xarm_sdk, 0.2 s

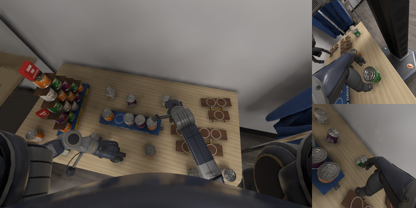R 388 -73 122, 0 0 -100, 100 10 0, 68, tips 15 5 124, 24 88 125, 6 89 125, -10 40 65, -22 39 59. L 177 209 89, 0 0 -100, 15 99 0, 69, tips 15 -5 125, 24 -89 126, 6 -88 126, -10 -40 66, -21 -39 59. Base. Head 0 63. Camera 95 1 812, 45 0 -89, 0 -100 0
right.set_servo_cartesian([388.4, -73.2, 122.2, -179.7, -0.1, 95.7])
right.set_gripper_position(606)
right.move_thumb(15.0, 4.8, 124.3)
right.move_index(24.1, 88.1, 125.3)
right.move_middle(6.1, 88.6, 125.3)
right.move_ring(-10.3, 40.4, 65.5)
right.move_little(-21.8, 39.5, 59.3)
left.set_servo_cartesian([176.6, 209.1, 88.7, -179.9, 0.0, 171.5])
left.set_gripper_position(608)
left.move_thumb(15.1, -5.0, 124.5)
left.move_index(24.0, -88.8, 125.6)
left.move_middle(6.2, -88.5, 125.6)
left.move_ring(-9.7, -40.3, 66.0)
left.move_little(-21.0, -38.7, 59.4)
base.move(0.0, 0.0, 0.0)
head.move(-0.1, 63.0)

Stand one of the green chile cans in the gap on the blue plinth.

right.set_servo_cartesian([376.3, -120.4, 105.8, -180.2, 0.0, 91.7])
right.set_gripper_position(604)
right.move_thumb(15.0, 5.7, 124.3)
right.move_index(24.1, 87.9, 125.3)
right.move_middle(6.1, 88.4, 125.3)
right.move_ring(-10.3, 40.6, 66.1)
right.move_little(-21.6, 39.5, 59.0)
left.set_servo_cartesian([176.4, 209.0, 88.9, -179.9, 0.0, 171.6])
left.move_thumb(14.6, -5.3, 124.5)
left.move_index(24.0, -88.6, 125.6)
left.move_middle(6.2, -88.3, 125.6)
left.move_ring(-9.8, -40.2, 66.1)
left.move_little(-20.7, -38.8, 59.4)
